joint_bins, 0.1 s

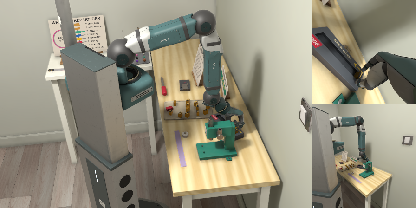R joints 34 69 111 -39 -21, 461 -271 47, -7 -21 -98, 95 -31 0, 16, tips 15 25 125, 15 69 126, 7 43 72. Torso joints 817. Base. Camera -763 -1200 1275, 52 64 -57, 74 -67 -7

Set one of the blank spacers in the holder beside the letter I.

127 125 132 127 128 41 128 128 128 128 128 128 128 128 128 128 128 128 128
